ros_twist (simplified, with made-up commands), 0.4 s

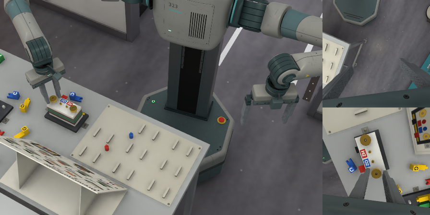R 505 -409 954, 0 0 -100, 82 -58 0, 36. L 449 360 1092, 0 0 -100, -39 92 0, 128. Base. Camera 1326 264 2279, -56 -17 -81, -31 95 2

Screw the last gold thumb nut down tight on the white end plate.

right_twist: {linear: {x: 0.000, y: 0.000, z: 0.001}, angular: {x: 0.00, y: 0.00, z: 2.05}}
right_gripper: {position: 0.036}
left_twist: {linear: {x: 0.000, y: 0.000, z: 0.000}, angular: {x: 0.00, y: 0.00, z: 0.00}}
left_gripper: {position: 0.128}
cmd_vel: {linear: {x: 0.000, y: 0.000}, angular: {z: 0.000}}
